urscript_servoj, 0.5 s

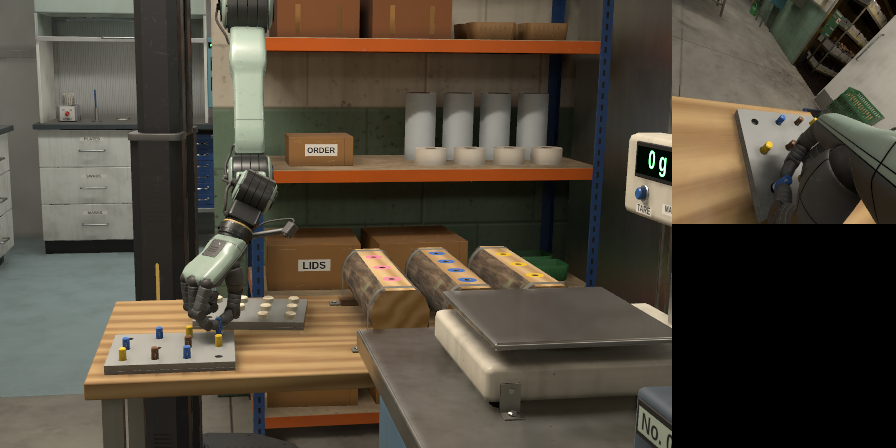R joints 83 17 83 -26 -73 46, 81 -600 830, 0 0 -100, -61 -79 0, 0, tips 23 40 128, 25 67 131, 8 52 84, -13 49 74. Torso joints 705. Base. Camera 294 -2102 1302, 0 98 -18, 100 0 1
servoj([1.4477, 0.2886, 1.4466, -0.4597, -1.2748, 0.8088])
rq_move(255)
set_thumb([0.023, 0.040, 0.128])
set_index([0.025, 0.067, 0.131])
set_middle([0.008, 0.052, 0.084])
set_ring([-0.013, 0.049, 0.074])
set_torso([0.705])
set_base([0.000, 0.000, 0.0000])

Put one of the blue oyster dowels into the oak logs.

servoj([1.3459, 0.2434, 1.7590, -0.4214, -1.5043, 0.6621])
rq_move(254)
set_thumb([0.023, 0.044, 0.127])
set_index([0.026, 0.064, 0.129])
set_middle([0.008, 0.053, 0.078])
set_ring([-0.013, 0.050, 0.069])
set_base([0.000, 0.000, 0.0001])
